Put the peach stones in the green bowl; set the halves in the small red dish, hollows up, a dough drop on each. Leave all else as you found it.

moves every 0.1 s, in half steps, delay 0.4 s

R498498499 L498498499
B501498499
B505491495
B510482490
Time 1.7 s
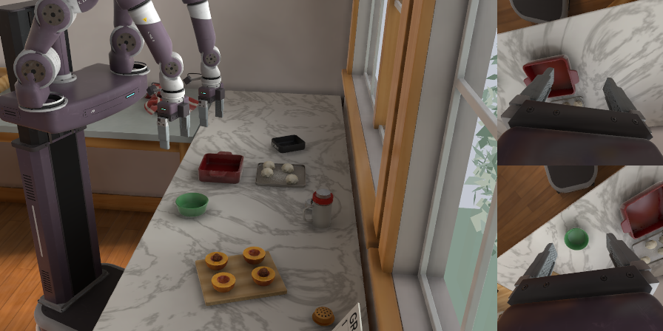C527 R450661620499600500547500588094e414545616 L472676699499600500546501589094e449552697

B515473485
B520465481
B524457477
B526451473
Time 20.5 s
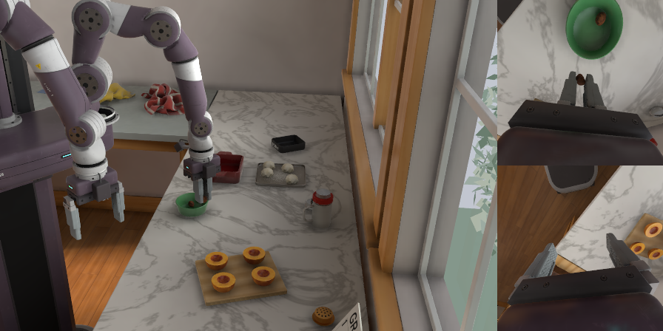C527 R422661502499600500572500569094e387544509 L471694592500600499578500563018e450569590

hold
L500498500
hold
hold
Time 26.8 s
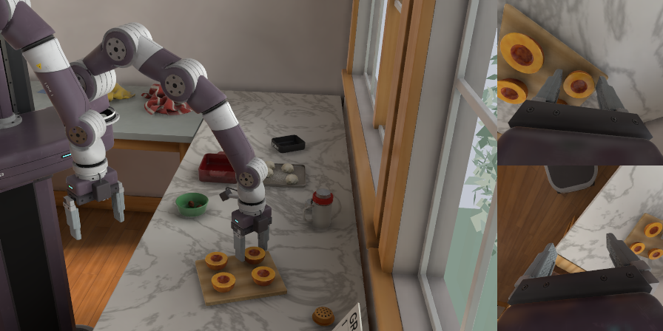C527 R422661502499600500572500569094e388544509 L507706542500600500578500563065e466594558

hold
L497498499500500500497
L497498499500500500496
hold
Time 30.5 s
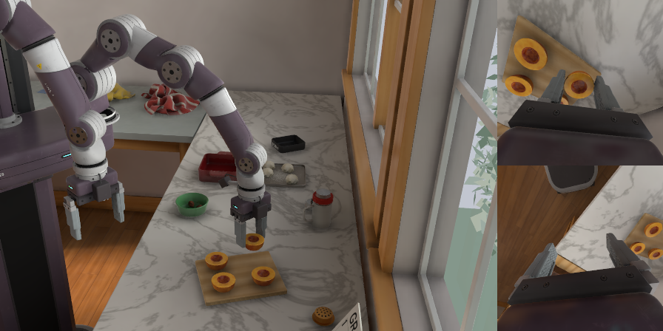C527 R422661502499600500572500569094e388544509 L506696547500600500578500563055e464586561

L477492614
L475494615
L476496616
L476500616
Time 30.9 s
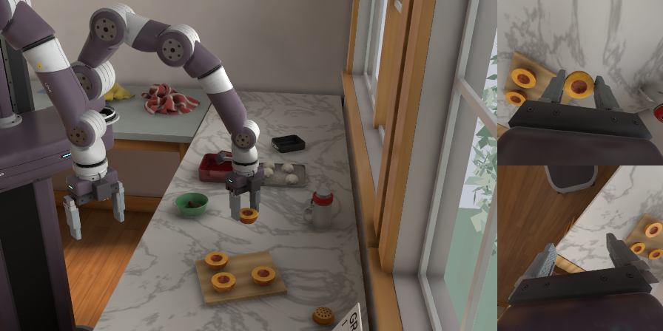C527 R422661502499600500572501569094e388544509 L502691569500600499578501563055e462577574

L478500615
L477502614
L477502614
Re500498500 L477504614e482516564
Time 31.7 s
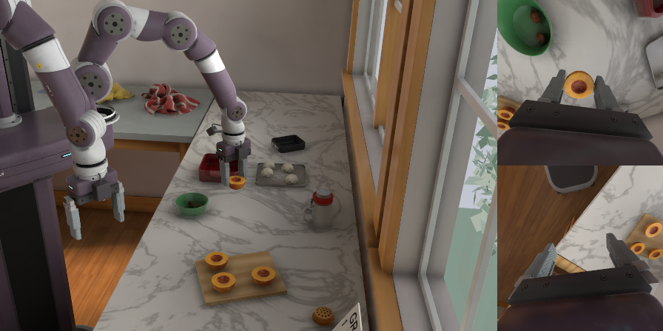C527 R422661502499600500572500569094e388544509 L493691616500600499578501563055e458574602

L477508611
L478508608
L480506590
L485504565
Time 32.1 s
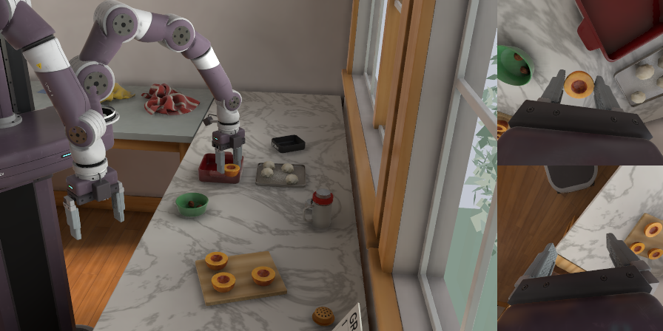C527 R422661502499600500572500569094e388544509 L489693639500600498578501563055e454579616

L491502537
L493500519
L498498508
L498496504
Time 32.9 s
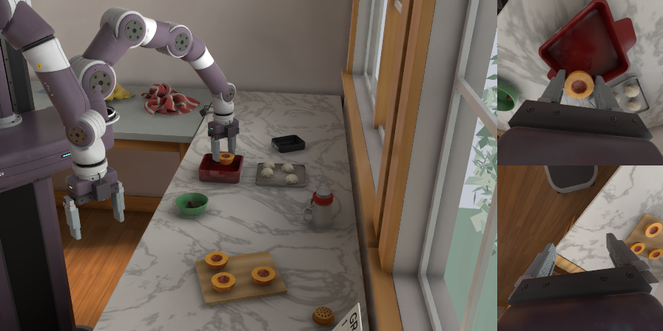C527 R422661502499600500572500569094e388544509 L485695664500600499578500563055e450586631

L499498498
hold
L501498497
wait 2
L497498499
L500500500
L506514498
L513528498
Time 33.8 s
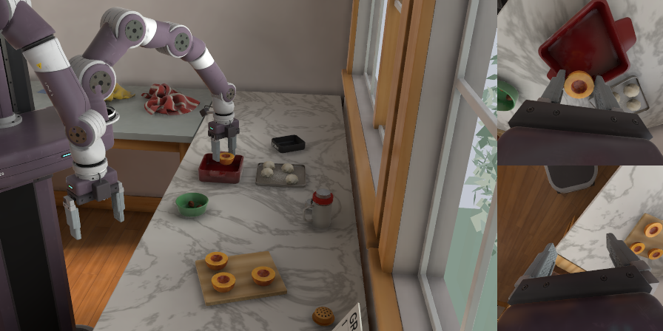C527 R422661502499600500572501569094e388544509 L485695663500600499578500563055e451586630

L509538499
L503536498502500499500
L503528493
L507522488
L505518489
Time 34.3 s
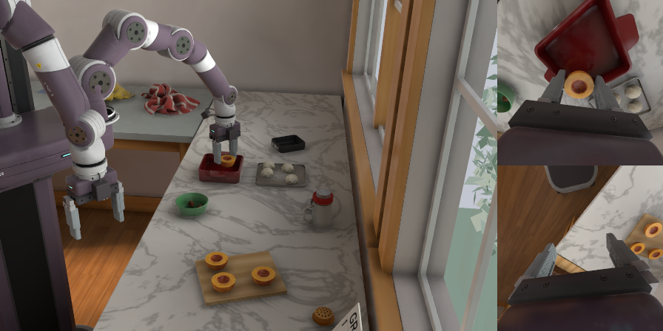C527 R422661502499600500572500569094e388544509 L486698663500600499578501563055e452590631

L502516496
L499514498
L497508499500500500510
L497500499500500500506
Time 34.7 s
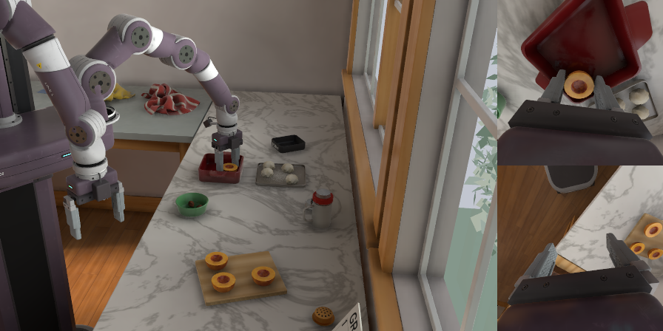C527 R422661502499600500572500569094e388544509 L488705662500600500578500563055e454596631

hold
hold
hold
hold
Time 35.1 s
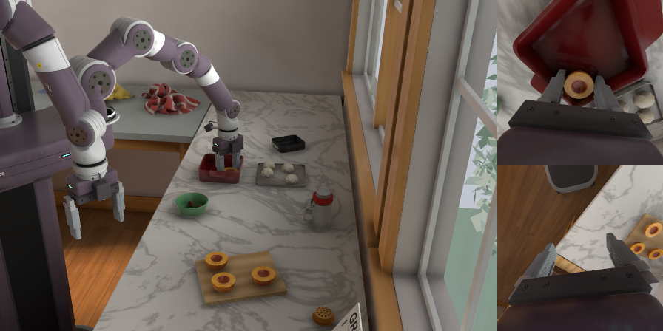C527 R422661502499600500572501569094e388544509 L488708662500600500578500563058e454598631

L498474497
L498450497
L499430491502500499500
L498430479500500500505
L499444451500500500500
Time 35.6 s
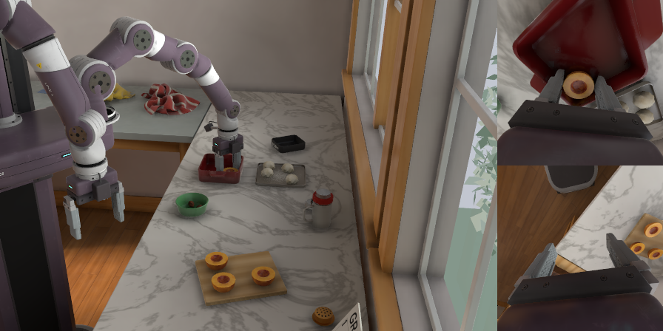C527 R422661502499600500572501569094e388544509 L488708662500600500578501563060e454598631

L497464423
L497478401
L497486390
L497490387e503472438
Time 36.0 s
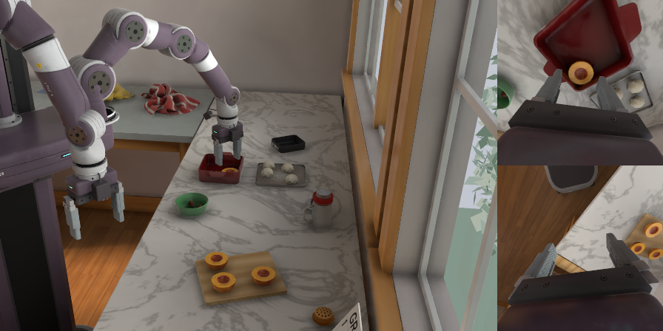C527 R422661502499600500572501569094e388544509 L488695659500600500578500563066e453587628

L497490387497500499500e499478436
L497490387
L498492384
L497494382
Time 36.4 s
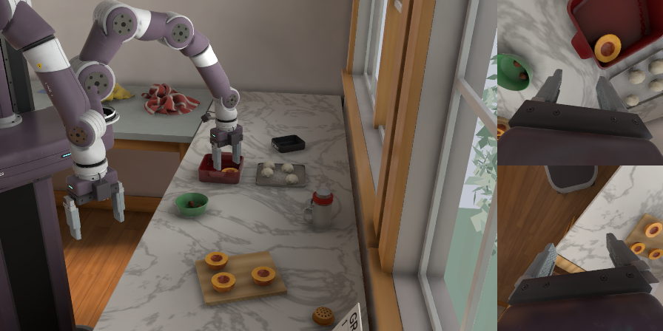C527 R422661502499600500572501569094e388544509 L488691638500600501578499563066e453577617

L498494384
L496496385
L496498385
L496500385
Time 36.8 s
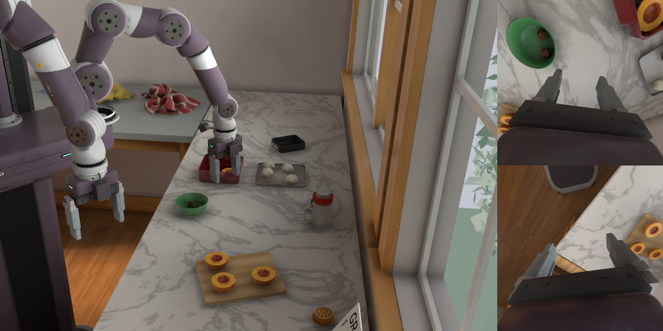C527 R422661502499600500572501569094e388544509 L488689614500600501578499563066e453572604

L496500385
L496502385
L495504383
L497506382
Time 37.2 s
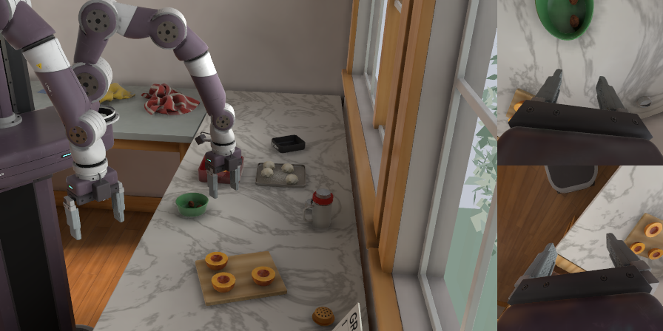C527 R422661502499600500572501569094e388544509 L487689590500600501578499563066e454570589

L496506385
L496506385
L496508385
L496516388
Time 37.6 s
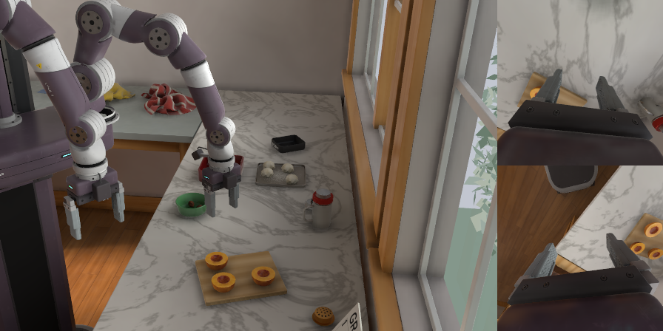C527 R422661502499600500572501569094e388544509 L487690567500600502578499563066e454571575

L497528401
L498538432
L499542465
L498532487
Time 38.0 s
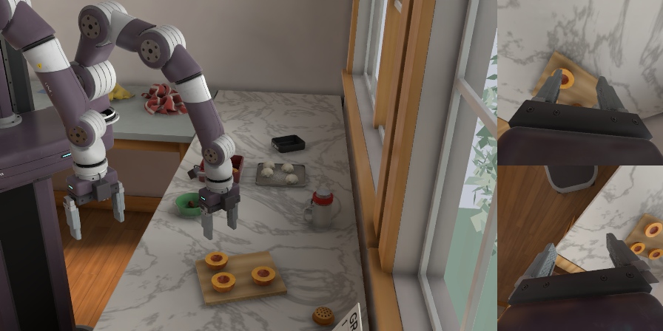C527 R422661502499600500572501569094e388544509 L486693543500600502578499563066e454575560

L498518497496500498500
hold
hold
hold
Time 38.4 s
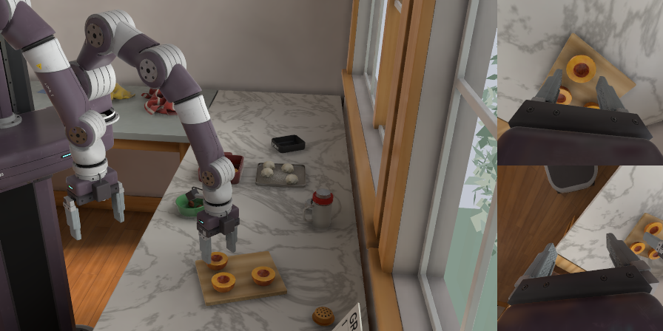C527 R422661502499600500572500569094e388544509 L486701531499600502578499563066e455583551

L498500501
L498504501
L498506501
L498508501
L498508501
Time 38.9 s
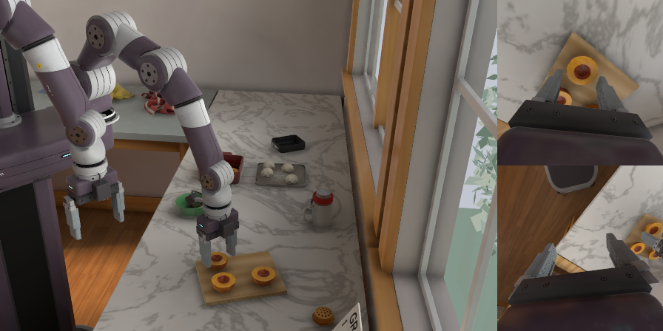C527 R422661502499600500572500569094e388544509 L486702531500600500578500563066e455585551

L498508501
L498506501
L498506501
L498504501
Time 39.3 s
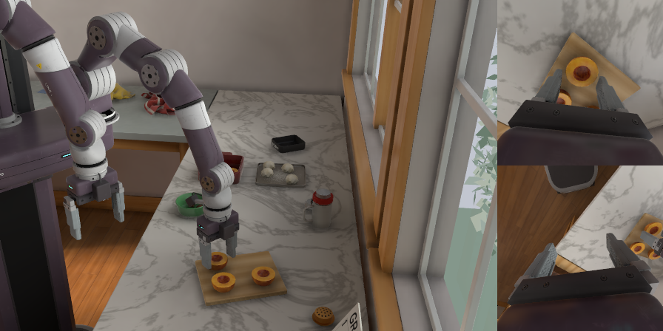C527 R422661502499600500572500569094e388544509 L486704531500600500578500563066e456586551

hold
hold
hold
hold
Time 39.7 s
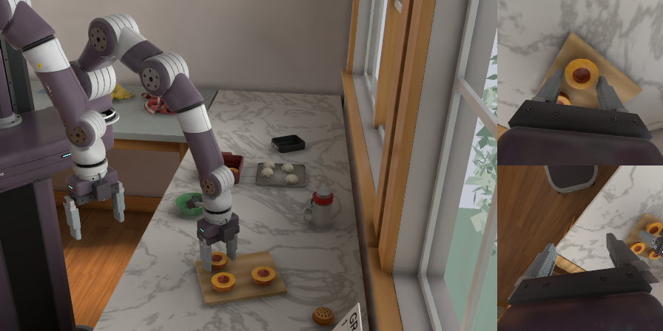C527 R422661502499600500572500569094e388544509 L486706531500600500578500563066e456588551

hold
L496498501
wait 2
L498498501
hold
L498498501500500500497
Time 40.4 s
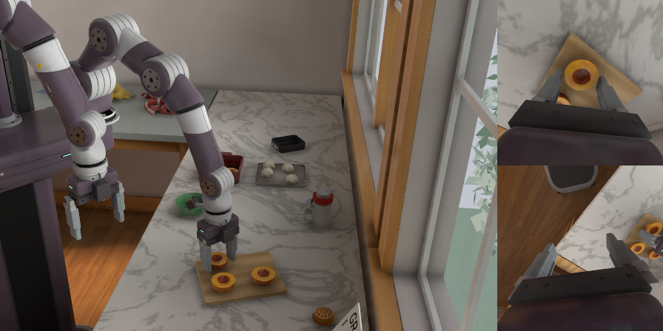C527 R422661502499600500572500569094e388544509 L486706532500600500578500563066e456588551

L497498499500500500496
hold
L497498499500500500497
hold
L498498501500500500497
hold
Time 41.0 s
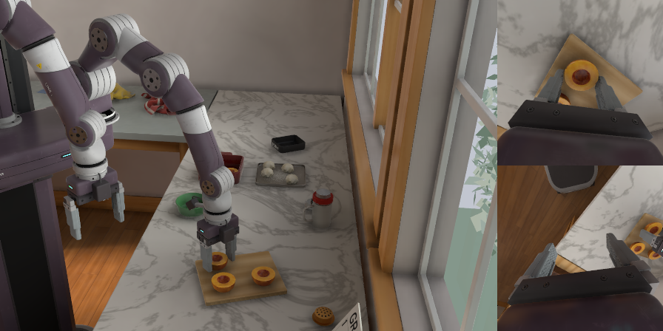C527 R422661502499600500572500569094e388544509 L486706532500600500578500563062e456588551

hold
hold
hold
hold
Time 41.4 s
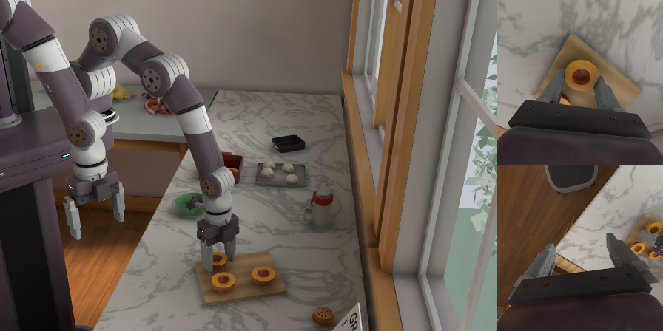C527 R422661502499600500572500569094e388544509 L486706532500600500578500563057e456588551

L497498499500500500497
L497498499500500500496
L497498499500500500509
L498498501500500500497
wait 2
L497498499500500500496
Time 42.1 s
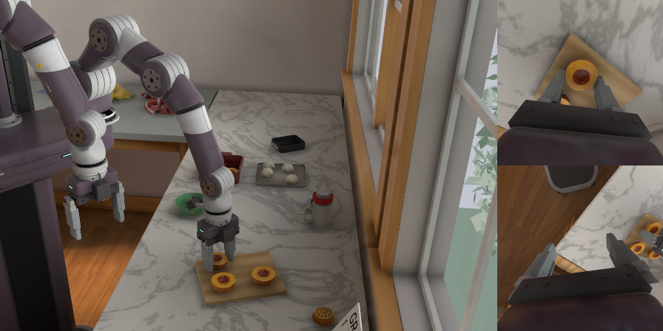C527 R422661502499600500572500569094e388544509 L486706532500600500578500563054e456589551

L497498499500500500509
hold
hold
L497474502
L496448508
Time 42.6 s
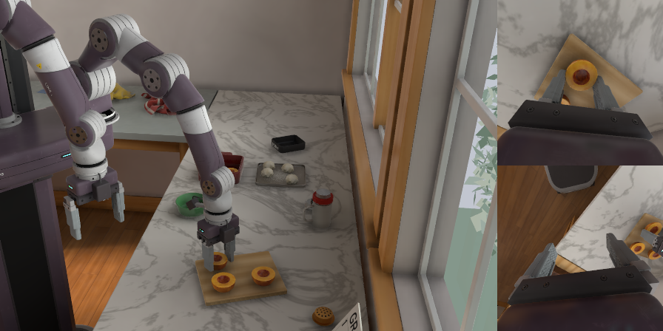C527 R422661502499600500572500569094e388544509 L486707532500600500578500563053e456589551

L496434534
L494434564
L493452591e490454557
L493474605e491472563
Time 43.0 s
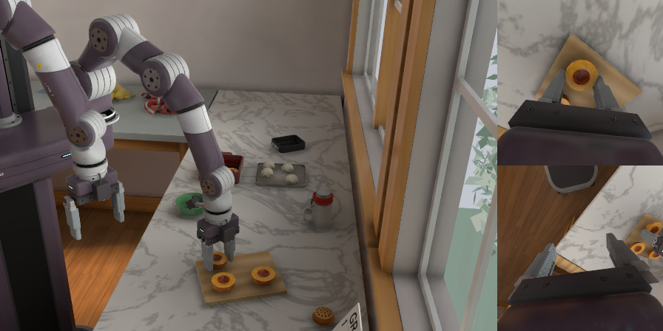C527 R422661502499600500572501569094e388544509 L486705532500600500578500563054e456587551

L491490611
L491492611
L491494614
L491494614
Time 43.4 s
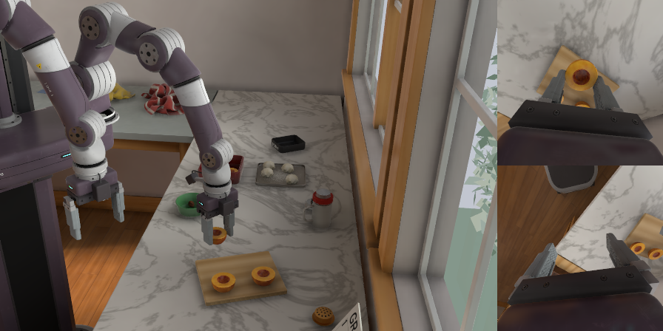C527 R422661502499600500572500569094e388544509 L485693544500600499578500563054e453575560

L491494614
L489496615
L491498614
L489500615
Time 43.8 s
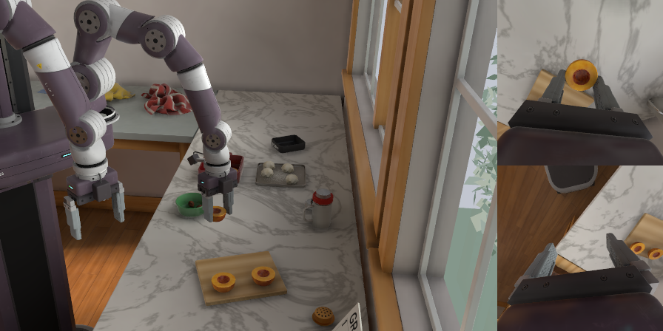C527 R422661502499600500572500569094e388544509 L484691567500600499578501563054e453571574

L491500614504500499500
L491500614
L492502615
L489502615
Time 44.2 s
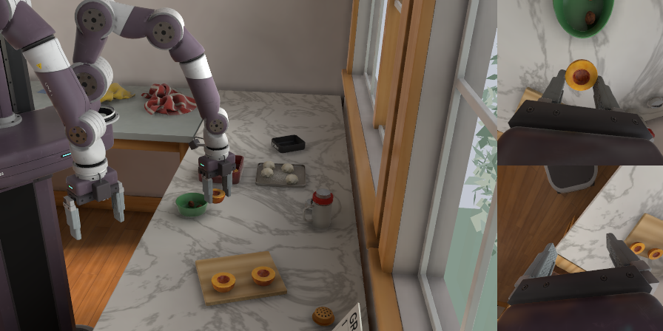C527 R422661502499600500572500569094e388544509 L483690590500600499578501563054e453570588

L489502615
L490504612
L492504615
L491504614503500501500
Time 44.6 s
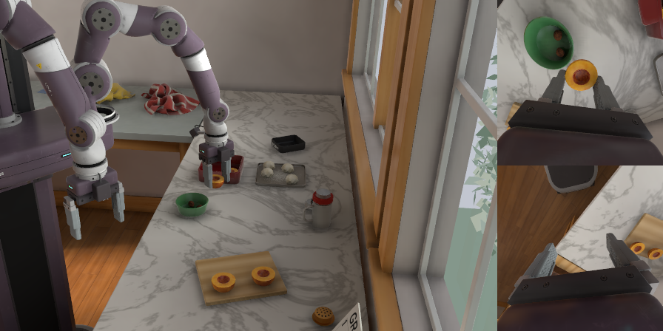C527 R422661502499600500572500569094e388544509 L481691614500600499578501563054e451571603

L491506614
L491506614
L490506612
L491506606
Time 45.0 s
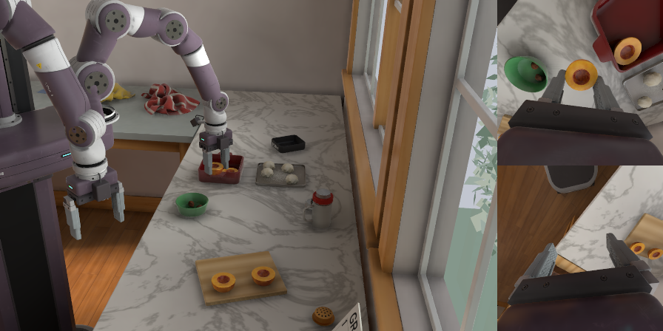C527 R422661502499600500572500569094e388544509 L480692637500600499578501563054e449575617

L493506584
L495502561
L495500537
L498500518
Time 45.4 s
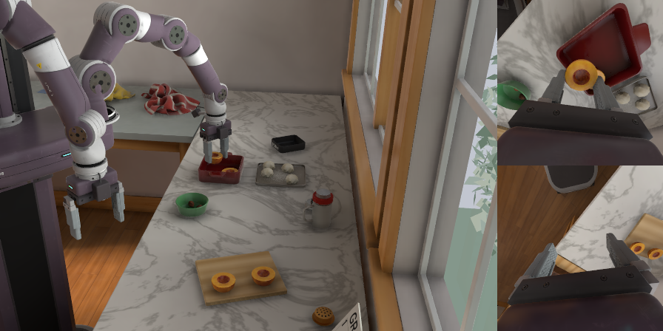C527 R422661502499600500572500569094e388544509 L479694661500600499578501563054e447582630

hold
L499498503
hold
hold
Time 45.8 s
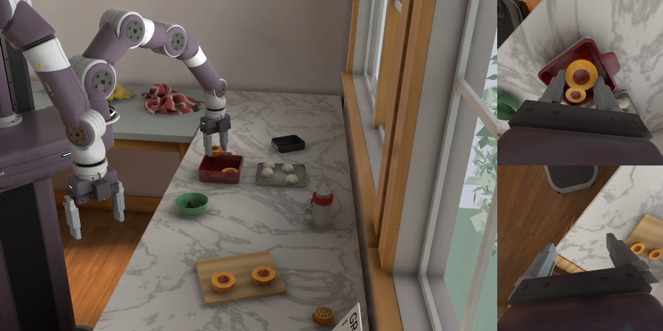C527 R422660502499600500572500569094e388544509 L478695674500600499578500563054e446588636

hold
hold
hold
L499496498
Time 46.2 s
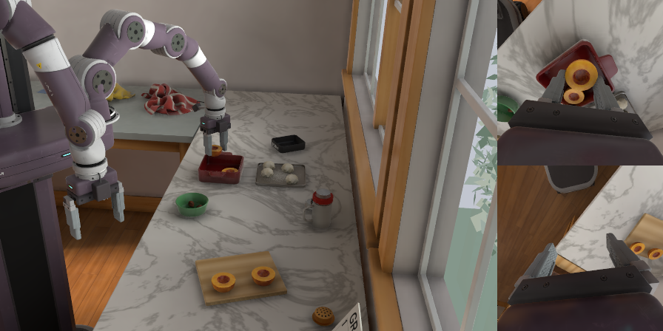C527 R422661502499600500572500569094e388544509 L478695676500600500578500563054e446589637

L501496497
hold
L499498498
hold
L497500499
L498514497500502500500
L498528494
L499536496
L499534498
L493528504
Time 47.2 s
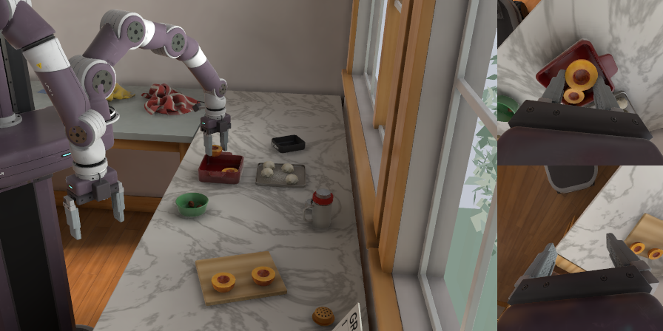C527 R422661502499600500572500569094e388544509 L478695675500600500578500563054e446589637

L489522509
L490518507
L495516503
L498512501
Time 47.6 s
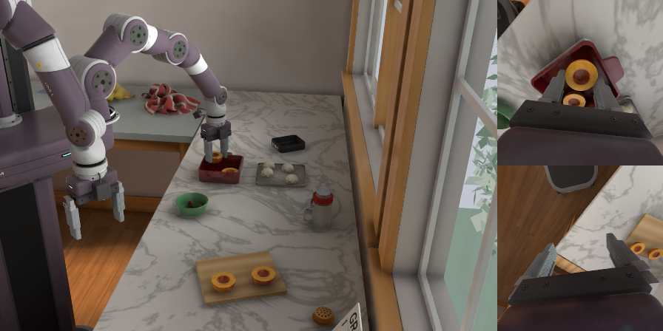C527 R422661502499600500572500569094e388544509 L478703675500600500578500562054e447594638

L499506498500502500510
L499500498500502500507
hold
hold
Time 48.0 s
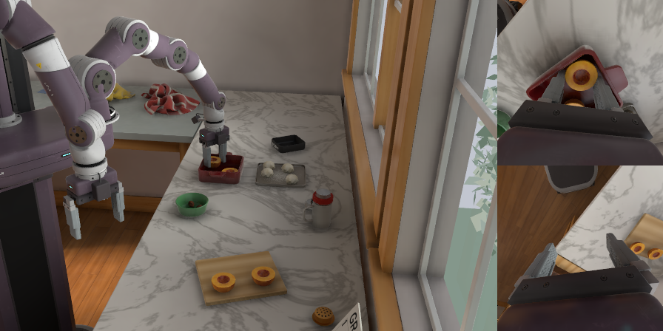C527 R422660502499600500572500569094e388544509 L477707676500600500578500562054e447599639

hold
hold
L499474498e495488492
Re498502501 L499450498e493466490
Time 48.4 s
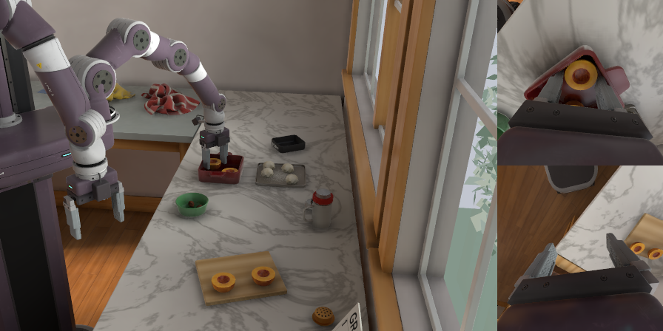C527 R422661502499600500572500569094e388544509 L477708676500600500579500561061e447600639

L500434493
L501434480500500500500
L509444456
L515464428500500500504
L521480407
